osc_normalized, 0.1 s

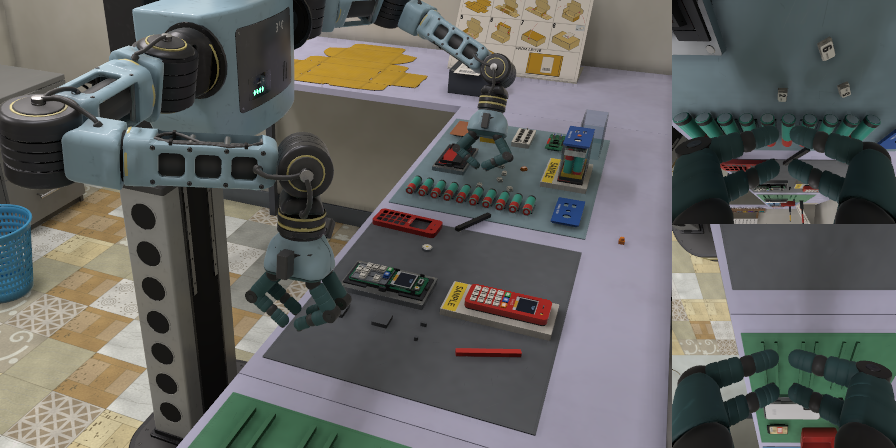R 372 -417 928, 0 -12 -99, 100 0 0, 7, tips 19 -12 110, 19 12 109, -19 12 109, -19 -12 109. L 447 335 848, 0 -46 -89, 100 0 0, 8, tips 19 12 110, 19 -12 109, -19 -12 109, -19 12 109. Base. Camera 713 -1099 1492, -34 81 -48, 92 39 0

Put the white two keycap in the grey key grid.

[0.000, 0.000, 0.000, 0.000, 0.000, 0.000, 0.86, 0.000, 0.000, 0.000, 0.000, 0.000, 0.000, 0.000, 0.000, 0.000, 0.000, 0.000, 0.000, 0.000, 0.000, 0.000, 0.000, 0.000, 0.000, 0.84, 0.000, 0.000, 0.000, 0.000, 0.000, 0.000, 0.000, 0.000, 0.000, 0.000, 0.000, 0.000, 0.000, 0.000, 0.000]
